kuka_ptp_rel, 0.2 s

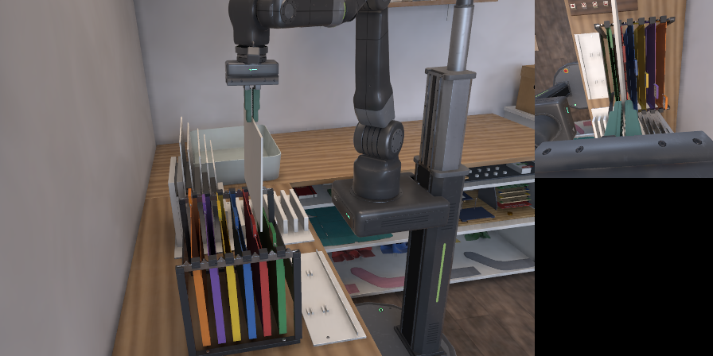R joints -39 21 66 -2 91 130, 476 247 509, 6 0 -100, 100 -1 6, 4. Torso joints 526. Base. Camera 592 1194 766, -14 -91 -40, -98 17 -5

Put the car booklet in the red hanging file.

PTP_REL {A1 0.05, A2 0.04, A3 0.74, A4 0.00, A5 -0.78, A6 -0.02}
GRIP(0.0)
